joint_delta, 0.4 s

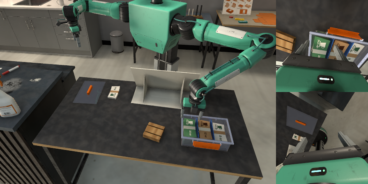R joints 92 83 -81 125 -84 99 -115, 424 -417 324, 0 -1 -100, -39 -92 1, 110. L joints 50 93 -78 122 79 -66 62, 365 481 107, -2 -4 -100, -51 86 -2, 86. Torso joints 788. Base. Camera 1097 735 893, -58 -51 -64, -64 77 -2

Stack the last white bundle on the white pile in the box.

R500499500498500500500500 L529419554554472399387500 B500500500
